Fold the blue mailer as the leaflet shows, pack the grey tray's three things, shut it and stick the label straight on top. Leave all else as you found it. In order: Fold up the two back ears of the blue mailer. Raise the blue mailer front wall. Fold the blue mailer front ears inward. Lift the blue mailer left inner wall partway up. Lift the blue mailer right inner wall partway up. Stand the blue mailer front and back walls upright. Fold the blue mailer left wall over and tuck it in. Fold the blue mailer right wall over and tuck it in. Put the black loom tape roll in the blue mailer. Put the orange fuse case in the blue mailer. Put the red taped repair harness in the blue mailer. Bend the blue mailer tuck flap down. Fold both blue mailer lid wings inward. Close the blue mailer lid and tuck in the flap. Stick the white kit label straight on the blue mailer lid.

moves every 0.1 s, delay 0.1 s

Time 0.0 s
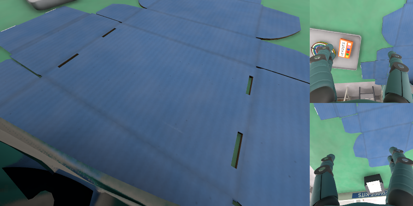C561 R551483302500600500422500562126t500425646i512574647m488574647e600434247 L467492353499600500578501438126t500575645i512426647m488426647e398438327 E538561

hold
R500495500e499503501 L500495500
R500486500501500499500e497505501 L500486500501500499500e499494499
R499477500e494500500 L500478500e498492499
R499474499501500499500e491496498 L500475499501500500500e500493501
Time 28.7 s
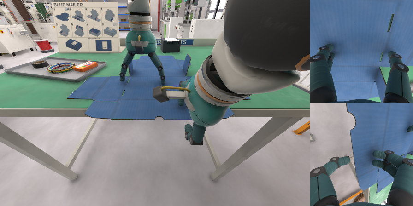C540 R520549300501588547501453588048t500467630i512532631m488532631e594497278 L488542338497600500400497501126t500575645i512425646m488426646e431476294 E500540

R500487513495500500500 L500509499
R500474510492500501500 Li500501501m500501501
R501469513493500501500
R501469518 Li500502501
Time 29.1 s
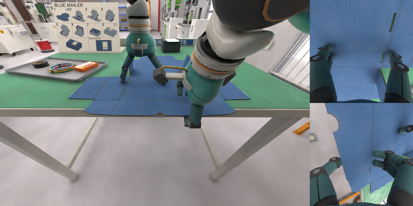C540 R520543304500591541501459591050t500465630i512532631m488532631e595493280 L488543338499600500400499501126t500575645i512425646m488425646e430477294 E500540

R500473525502500500500 Lm500502501
R500478531505501500500t500505498e498482508 Li500503502
R500486535506501500500t500506498 Li500503502
R500494537506500500500t500507498 Li500503502
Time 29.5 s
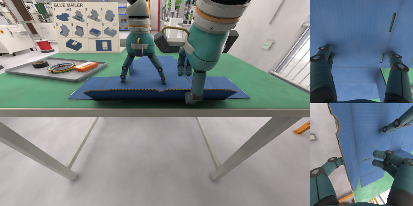C540 R521532315500591542501458591051t500463630i512532631m488532631e594484284 L488543338499600501400499500126t500576645i512425646m488425646e430477294 E500540

R500502534504500500500t500506498 Li500504502m500503501
R500506528 Lt500499501i500504501
R500505518502500500500t500506499
R501501505 Li500504501
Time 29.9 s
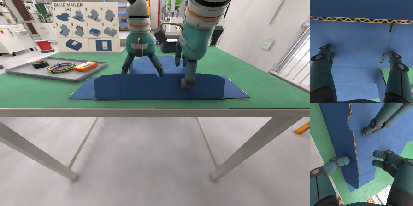C540 R521532327500589546501454589048t500466629i512532631m488532631e593484284 L488543338500600501400499500126t500576645i512425647m488425646e430477294 E500540

R500496486500500500500
R500492470499501500500 Li500505501
R500499463496500500500t500500501e503501498 Li500505502m500503501
R500507465494500500500t500499501
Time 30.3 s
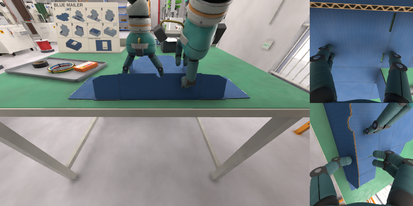C540 R520530319500589545501455589044t500471628i512532631m488532631e594485284 L488543338499600501400499500126t500576646i512425646m488426646e430477294 E500540

R500507478t500498502 Lt500498500
R500503493498500500500t500497501 Li500505502
hold
R500500501
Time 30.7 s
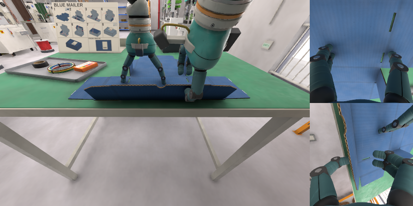C540 R521533311500591541501459591047t500468630i512532631m488532631e595486283 L488543338499600501400499500126t500575645i512425646m488425646e430477294 E500540

Li500506502
R500498500t500504500i500495500m500495500 L498501499
R501494499 L496482499499500502500
R501489499t500499500i500495500m500495500 L494463500500498500500t500493500i500509501m500508501
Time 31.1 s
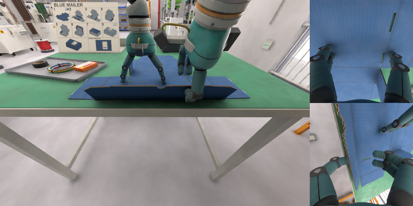C540 R521532311500591540501460591044t500469630i512530631m488530631e595486283 L488542338499600500400499500126t500574645i512427647m488426647e429475294 E500540

R500487498t500503499i500499499m500499499 L492459499500493499500t500488500i500511500m500512500
R501488497t500508497i500496498m500496498 L489469495499488499500t500489500i500509499m500510499e486482499
R502489498t500515494i500491496m500491496 L488481493500484500500t500491500i500509499m500509499
R502489498i500491497m500491497 L487489493500482500500t500494499i500510499m500510499
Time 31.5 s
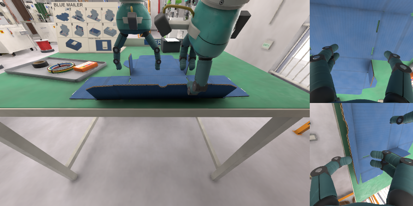C540 R521527310500591541501459591037t500472629i512526630m488526630e595483284 L485527337500600500400500490108t500563646i512439647m488438647e424469294 E500540

R503490497t500507498 L487493492499482500500t500494500i500511500m500511500
R505490497499500499500t500492504i500505503m500505503 L487492492499483500500t500494500i500512500m500512500
R508494496 L487492492500483500500t500493500i500512495m500512495
R510498496498500500500 L488492492500482500500t500492500i500512490m500512491
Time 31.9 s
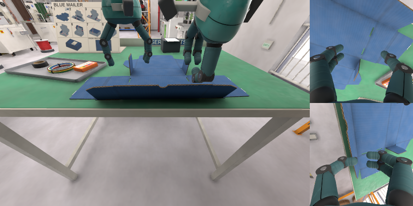C540 R523522309501592540501460592025t500479627i512521629m488521629e597480283 L478522333500600500408500461085t500555646i512454647m488453646e415467292 E500540

R512500496 L488493491500482499500t500492500i500512485m500514485
R512501496498500500500 L488494490501482499500t500491496i500511489m500512489
R511503496497500500500 L488496488501482499500t500491492i500510493m500510493
R511503496 L489497487501483499500t500491489i500503498m500502498
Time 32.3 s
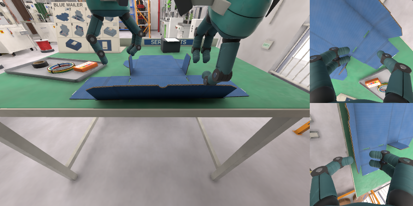C540 R528522307500593538501462593034t500474629i512525631m488525631e602480281 L473519328501600502422502437057t500544644i512470632m488470632e408466289 E500540

R512503496498500500500 L490499486502483498500t500488487i500504499m500504499e482496492
R512502496498499500500 L491500484503483498500t500490491i500502500
R511503496498499500500 L491502482504483498500t500492495
R511503496498500500500 L492504481504483498500t500498502i500504499m500503499
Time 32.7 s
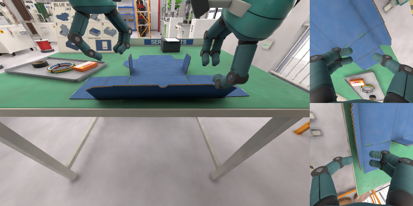C540 R533523305500594535500465594034t500474629i512525631m488525631e607479277 L468519322502600507442506419039t500530630i512474630m488474630e400465285 E500540

R512503496498500500500 L493506481505483497500t500507504i500501500m500501500
R512502496498500500500 L493506480505483497500t500498499
R511502496498500500500 L493506479505484497500t500496498m500499501
R511502496498500500500 L493506479505484497500i500499500
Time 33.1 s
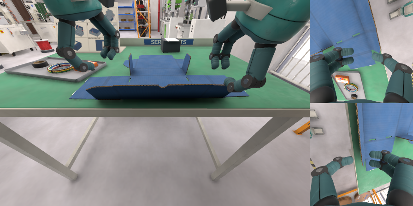C540 R538524303500595532500468595034t500474629i512525631m488525631e612478273 L465521313503599515465515408037t500530631i512476630m488476630e392467280 E500540

R512503496498500500500 L493506480505483498500
R512503497498500500500e511494491 L493506480505483498500
R511503497498500500500e510493491 L493507479505483497500
R510502496 L494506481505485497500
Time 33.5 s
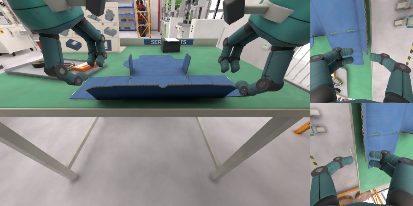C540 R543525302500596529500471596034t500474629i512525631m488525631e617476269 L462524304501597525490525404035t500527630i512475630m488475631e388469276 E500540

R505501497499500500500 L496503490
L499502497500498500500
hold
R500500501
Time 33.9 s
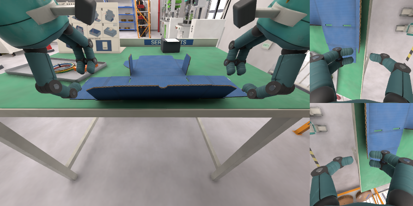C540 R545526301500596528500472596034t500474629i512525631m488525631e618476268 L460525300500596528501528404035t500527630i512475630m488475631e387470275 E500540

hold
Rt500503500i500498500m500498500 Lt500499500i500501501m500502500
R501506503500499500500t500507500i500495500m500495500 L501505503t500495500i500505501m500505500
R502513508 L502512506500499500500i500505500m500505500
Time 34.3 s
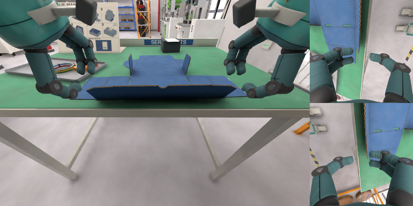C540 R545526301500596528500472596031t500475629i512524631m488524631e618476268 L461526301500596528500528404033t500526630i512476631m488476631e387470275 E500540

R502516511500499500500i500495500m500495500 L503516507i500506500m500505500
R502516511500499500500 L503517508500499500500t500497500
R503517511500499500500t500499499i500499499m500499499 L503517508i500502500
R502517511t500498500i500499500m500499500 L503516507500499500500t500501499i500501499m500501499
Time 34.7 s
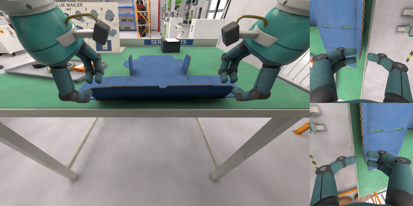C540 R546534306499596528498472596021t500480629i512519630m488519630e618480267 L462534304500596528502528404022t500521630i512482631m488481631e389475276 E500540

R502511507500499500500t500499500i500499500m500499500 L502511505t500500499m500501500
R501504503t500503499i500496499m500497499 L501505502t500499499i500501499m500501499
Rt500501500i500499500m500499500 Lt500496499i500503499m500503499
Rt500501501i500499501m500499501 Lt500498500i500501500m500501500
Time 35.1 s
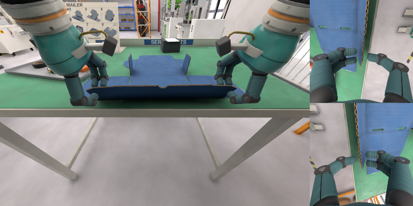C540 R547537308499596528497472596018t500481628i512516630m488517630e618481267 L462536306499596528503528404020t500520629i512483630m488483630e390477276 E500540

Rt500504501i500496501m500496501 Lt500496501i500504501m500504501
Lt500496501i500504501m500504501
Rt500505500i500495500m500495500 Lt500496500i500504500m500505500
Rt500504500i500495500m500495500 Lt500496500i500505500m500505500
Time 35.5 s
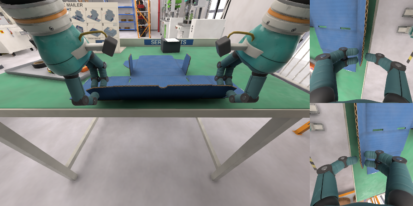C540 R547537308499596528497472596011t500485629i512513631m488513631e618481267 L462536306500596528503528404011t500515630i512487631m488487631e390477276 E500540

Rt500504500i500495500m500495500 Lt500496500i500505500m500505500
Rt500503500i500495500m500495500 Lt500496500i500505500m500505500
Rt500504500i500494500m500495500 Lt500496500i500505500m500505500
Rt500504500m500495500 Lt500496500i500505500m500505500
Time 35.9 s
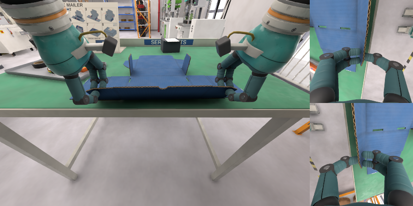C540 R547537308499596528497472596002t500489630i512508631m488507631e618481267 L462536306500596528503528404002t500511630i512492631m488492631e390477276 E500540

Rt500501499i500498499m500499499 Lt500499499i500501499m500501499
R500501500t500504496i500496496m500497497 Lt500496496i500503497m500503497
Rt500507494i500494495m500495495 Lt500493494i500505496m500505496
hold
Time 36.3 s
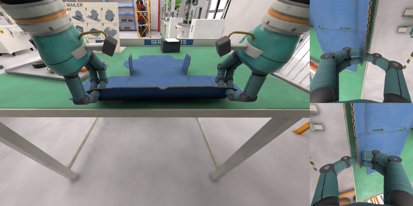C540 R547537308499596528497472596000t500489629i512507631m488506630e618481267 L462536306500596528503528404000t500511629i512493630m488493630e390477276 E500540

Rt500507496i500493496m500494497 L500500500t500493496i500506497m500506497
Ri500493497
hold
hold
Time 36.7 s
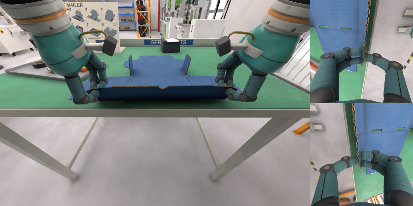C540 R547537308499596528497472596000t500490629i512507631m488506630e618481267 L462536306500596528503528404000t500510629i512493630m488493630e390477276 E500540

R499499502500493498500 L500499503500507503500
R499498505500485495500 L501497506500515505500
R499497507500482494500 L501497507500518505500e502489504
R498497507500482495500 L502497507500518505500
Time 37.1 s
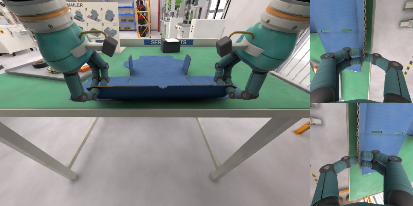C540 R547536310500596528479472594000t500490629i512507631m488506630e617479268 L463535308499596528484528405000t500510629i512493630m488494630e390474277 E500540

R497497507500482495500 L502497507500518506500
R496497506500482495500 L503497506500518505500
R496497506500482495500 L504497506500518505500
R495497506500482495500i500492495m500496498 L504497506500518505500
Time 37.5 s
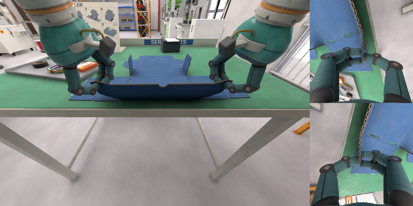C540 R546534313499596528452475584000t500490629i512507631m488505630e616477270 L463534311499596528457525413000t500510629i512493630m488494630e392471279 E500540

R495497506500482495500 L505497506500517505500
R495498505500482495500 L505497506500517505500
R494498505500482495500 L505497505500518506500
R494498504500482495500 L506497505500518506500
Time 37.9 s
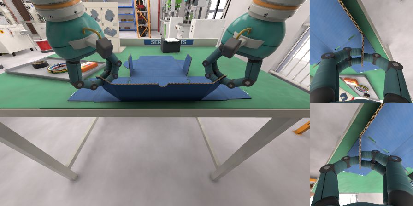C540 R543533315499596528429479568000t500490628i512507631m488505630e614475272 L465533313499596528433520428000t500510629i512494630m488494630e394469281 E500540

R494497504500483495500 L506497505500517505500
R494497505501483495500 L506498505500517504500
R494498504501482497500 L506498504501518503500
R493499503501482499500 L506499503502518502500
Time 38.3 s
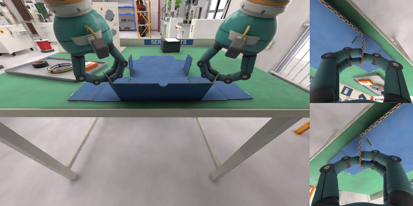C540 R541532317497596529413484546000t500490628i512506631m488505630e612474274 L468532315501596529415516449000t500510628i512494630m488494630e396467282 E500540

R493499502502482499500e501494500 L507498502502518501500
R493499502502482499500 L507498502502518501500
R493499502502482500500 L506499502502518501500
R494500501501482500500 L506500502501518500500
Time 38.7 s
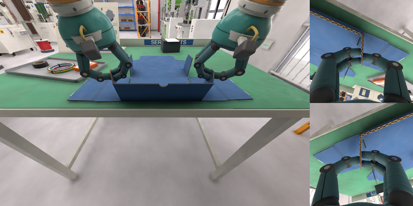C540 R538532318491595530404484523000t500490628i512506631m488505630e612472274 L471531316507595530405516472000t500510629i512494630m488494630e396467282 E500540

R494499501500481500500 L507499502501518499500
R493499501500481501500 L507499501501518499500t500494497i500507495
R493500500501482501500 L507500501500518499500
R493500500500482501500 L507500501500519499500
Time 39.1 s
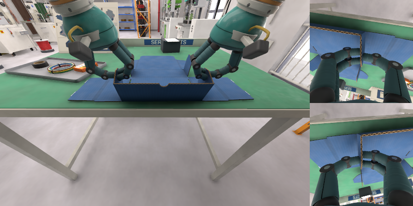C540 R534531318482595527402484492000t500490628i512506631m488506630e613471274 L475531317517595527401517502000t500510629i512493631m488494631e394466281 E500540

R493501499499482501500 L507500500500519499500
R493501499499482501500 L506500498499518499500
R493501498498481501500 L506501498499518500500e501496501
R493501498498481501500 L507501499499519500500
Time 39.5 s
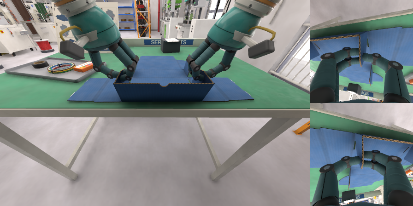C540 R531531318474595519408482465000t500490628i512507631m488507631e613471274 L478531316524595521406518529000t500510629i512493631m488493631e394465281 E500540

R494501498498482501500 L507501499498519499500
R494502497498482500500t500506498i500491494 L506502498497518499500
R494502497497481500500 L506502497497518500500
R494502496496481500500 L506502496497519500500
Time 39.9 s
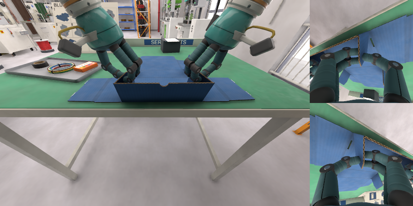C540 R528532316470595508421480442000t500490629i512507631m488507632e610472276 L481532315529595509418520554000t500510629i512492631m488493632e396465282 E500540

R495502496497482500500 L506501496497519500500t500495498m500507495
R495502496497483500500 L505502497497517500500
R497501498498489500500 L503501498498510500500
R499500500500497500500i500491493m500493495
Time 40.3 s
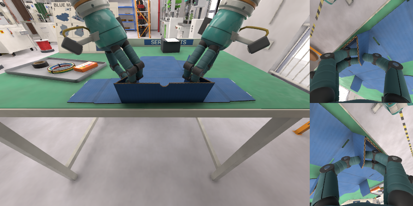C540 R526533314470595497436478426001t500490629i512508632m488507632e607473278 L483532313530595499432522570001t500510629i512492631m488493632e399467284 E500540

R502499502501507501500 L498499501501494499500
R505499503502514501500 L495498502503487499500
R506499503503516500500e509494494 L494498503503484500500
R506498503503517500500t500504498i500493495m500495496 L494498503503483500500t500496498i500507496m500506496
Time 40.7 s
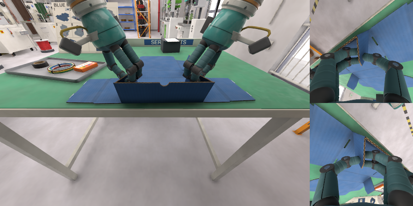C540 R527532316470595505425480438000t500490629i512507631m488507632e610472277 L482532314530595507421521558001t500511629i512492631m488493631e397466283 E500540

R506498504503517501500t500501500i500497499m500498499 L494498503503483500500t500498499i500502499m500502499
R506499503503517501500t500499500i500501500m500501500 L494499503503483500500t500501500i500499500m500499500
R505499502502515500500t500498500i500502500m500503500 L494499502502485500500t500502500i500498500m500497500e496496498
R505499502501513500500t500496500i500504500m500504500 L495499501501487500500t500504500i500496500m500496500e497496499
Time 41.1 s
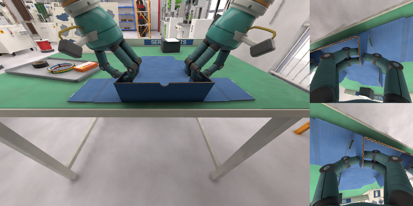C540 R530532317473595516411482458002t500489629i512508631m488508632e612471275 L479531316526595518409518537003t500512629i512491631m488492631e395465281 E500540

R505499502501512500500t500495500i500505500m500505500 L496499501501488500500t500505500i500495500m500495500e498498499
R504499500501511500500t500496500i500505500m500505500 L496498501501489500500m500495500
R503496499501510500500t500488501i500511499m500512499 L496495499501490500500t500511500i500489499m500488499
R503491497501509500500t500487501i500513499m500513499 L497492496501491500500t500512500i500488499m500487499
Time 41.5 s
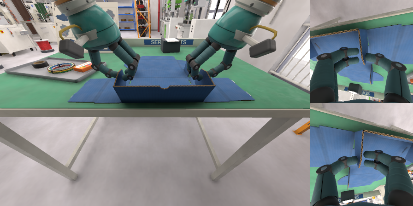C540 R532531318476594522405482474016t500482629i512515631m488515631e613470274 L477530316522595524404517521017t500519630i512485631m488485631e394464281 E500540

R502482492t500490501 L498482492500495500500
R501476488 L500476489i500495500
R500483491i500502500 L500483491
R500495497t500501499 Lt500499500
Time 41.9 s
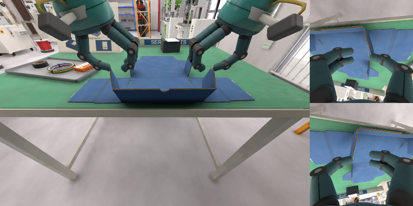C540 R532523314477594524404483478036t500472630i512525630m488525631e615466273 L476522312521594525403517517036t500528629i512475630m488475630e392460280 E500540

Rt500502499
hold
hold
hold
R502502494501494495500t500493501i500507501m500507501 L499502495501506504500t500507501i500492501m500492501
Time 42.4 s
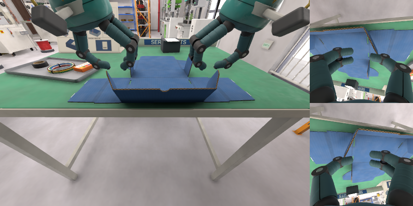C540 R532523314477594524404482478034t500473629i512525630m488525631e615466273 L476522312521595525403517517034t500527629i512475630m488475630e392460280 E500540

R503504489502488491500 L498504489502513509500
R503504488503485490500 L498504487503515510500
R503504487503485491500i500503500 L498504487503515510500
R503504487503485491500 L497505487502515510500
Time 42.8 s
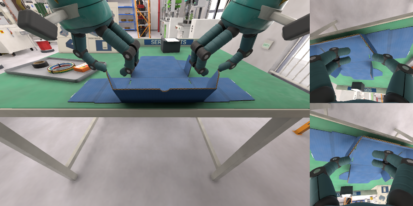C540 R534524310484596524407493463047t500467630i512531631m488531631e614465273 L475524308515596524405507532047t500533630i512468631m488468631e394459281 E500540

R504505487503485490500 L497505487502515510500
R504505487503485490500 L497505487503514510500
R503504488503485490500 L498504487503514510500
R503504487502485490500 L498504486502515510500
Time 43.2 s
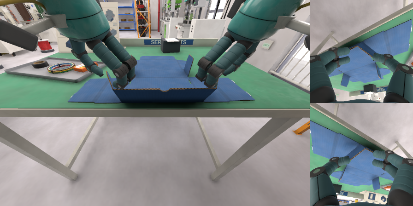C540 R536526304493596526420510440049t500466630i512532631m488532632e612464275 L474526302505596526417489555049t500534630i512468631m488467631e398457284 E500540

R503504488502486491500 L498504487502514509500
R502503493502492495500 L498503493501508505500
L500501498500503502500
R500500499
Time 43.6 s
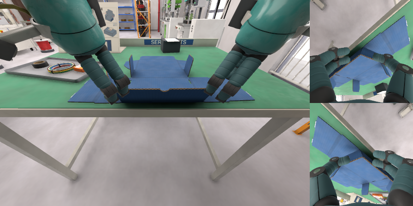C540 R537528300499596528432520429049t500466630i512532631m488532632e611464276 L473527298499596528429480567049t500534630i512468631m488467631e401457285 E500540

hold
R500501501 L499502501
R500511505 L499511505
R500521508500500499500 L499520509501502500500
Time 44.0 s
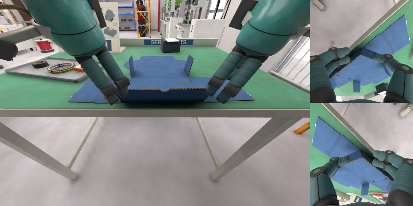C540 R537528300499596528432520429049t500466630i512532631m488532632e611464276 L473528298499596528429480567049t500534630i512468631m488467631e401457285 E500540

R499521509501498499500t500501499i500499499m500500499 L500521510501504500500t500499499i500501499m500501499e501509501
R498516509501496498500t500501500i500499500m500501500e495505504 L500517510501506501500t500499500i500499500m500501500
R496508508501491497500t500503500i500498500m500498500 L503507508501510503500t500497500i500502500m500502500
R494500506500486496500i500497500m500497500 L505500506500514504500t500498500i500503500m500503500
